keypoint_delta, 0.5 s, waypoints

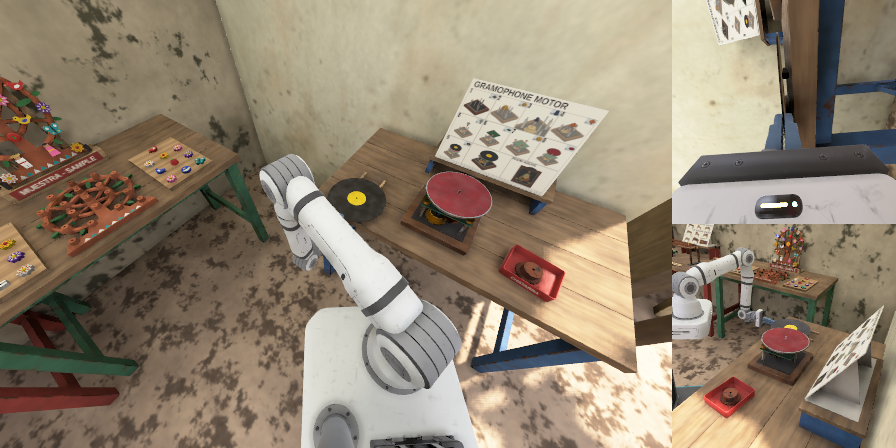R 18 725 554, 57 1 82, -1 100 0, 2. Base. Camera 740, 0 81 58, 100 0 0

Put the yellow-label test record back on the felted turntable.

R500487500500505500500496500 B500500500
